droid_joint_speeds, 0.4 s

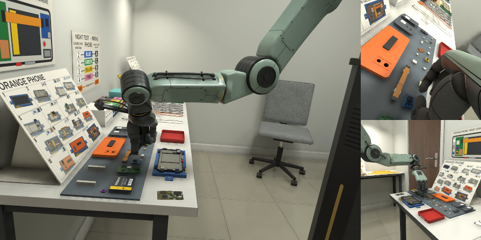R joints -77 27 62 -35 -102 109, 321 485 44, 0 -1 -100, 81 -59 0, 0, tips 22 42 129, 25 71 131, 8 53 90, -13 48 80. Torso joints 700. Base. Camera -387 771 376, 82 -50 -27, -50 -86 8

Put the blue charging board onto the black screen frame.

[0.01, 0.06, -0.24, 0.02, 0.15, 0.10, 1.00, 0.000, 0.000, 0.000, 0.000, 0.000, 0.000, 0.000, 0.000, 0.000, 0.000, 0.000, 0.000, 0.000, 0.000, 0.000, 0.000]
